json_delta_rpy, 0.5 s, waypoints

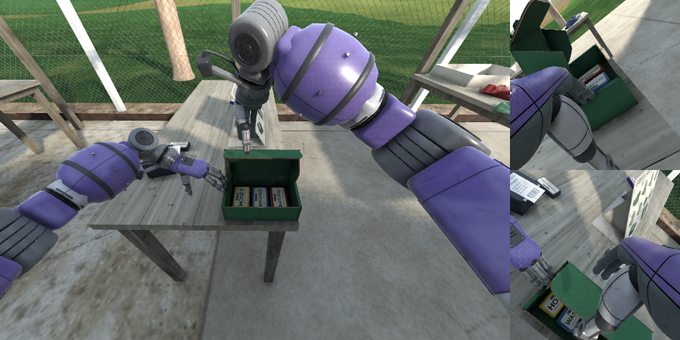R 540 26 1051, -23 1 -97, 96 15 -23, 75, tips 15 1 124, 21 91 125, 4 92 125, -12 92 122. L 542 161 859, 0 -20 -98, 2 98 -20, 96, tips 15 12 123, 21 -105 125, 4 -106 125, -12 -106 122. Base. Head 0 43. Camera 177 0 1291, 73 0 -68, 0 -100 0

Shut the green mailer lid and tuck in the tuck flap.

{"right": {"position": {"x": 34.3, "y": -0.8, "z": -33.6}, "rotation": {"roll": 3.1, "pitch": 20.2, "yaw": -1.5}, "thumb": {"thumb_x": 0.0, "thumb_y": 0.9, "thumb_z": -0.1}, "middle": {"middle_x": 0.0, "middle_y": -0.1, "middle_z": 0.0}, "ring": {"ring_x": 0.0, "ring_y": 0.2, "ring_z": 0.0}}, "left": {"position": {"x": -0.4, "y": 1.3, "z": -7.8}, "rotation": {"roll": 1.7, "pitch": 0.5, "yaw": 0.1}, "grip": 0.91, "thumb": {"thumb_x": -0.1, "thumb_y": 0.1, "thumb_z": 0.0}, "index": {"index_x": 0.0, "index_y": -1.4, "index_z": -0.5}, "middle": {"middle_x": -0.2, "middle_y": 8.2, "middle_z": 1.8}}, "base": {"forward": 0.0, "left": 0.2, "turn_left": 0.0}}
